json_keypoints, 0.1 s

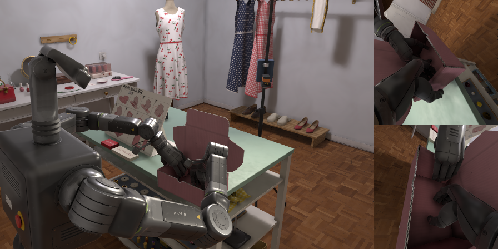R 558 -14 818, 0 -1 -100, 30 95 -1, 47, tips 15 16 124, 21 77 125, 4 79 125, -13 78 121, -27 80 110. L 541 118 834, 35 17 -92, -14 98 13, 41, tips 15 -21 124, 20 -78 125, 4 -74 125, -12 -74 122, -27 -76 109. Base. Camera -204 -765 1516, 63 68 -37, 73 -68 0
{"right": {"points": [557.1, -12.7, 937.6, 547.4, -45.8, 817.9, 567.6, 18.3, 817.4], "thumb": [14.9, 15.6, 124.3], "index": [21.0, 76.8, 125.3], "middle": [4.2, 78.6, 125.3], "ring": [-12.6, 78.1, 121.4], "little": [-27.2, 80.3, 109.6]}, "left": {"points": [499.3, 97.4, 945.0, 537.1, 147.6, 838.4, 545.2, 88.1, 830.5], "thumb": [15.4, -20.8, 123.9], "index": [20.5, -78.3, 125.2], "middle": [4.0, -74.5, 125.0], "ring": [-12.5, -73.8, 121.9], "little": [-27.3, -76.1, 108.9]}, "base": [0.0, 0.0, 0.000]}

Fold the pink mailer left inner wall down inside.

{"right": {"points": [556.9, -12.5, 922.0, 544.8, -50.7, 803.9, 565.3, 14.3, 800.4], "thumb": [15.0, 15.6, 124.3], "index": [21.9, 79.8, 126.3], "middle": [3.9, 78.5, 126.2], "ring": [-12.5, 77.6, 121.3], "little": [-27.1, 80.3, 109.6]}, "left": {"points": [502.7, 95.4, 941.5, 537.6, 146.2, 835.1, 544.6, 94.2, 825.9], "thumb": [15.4, -24.8, 123.9], "index": [20.5, -74.5, 125.2], "middle": [4.0, -70.5, 125.0], "ring": [-12.5, -70.5, 121.9], "little": [-27.3, -72.1, 108.9]}}
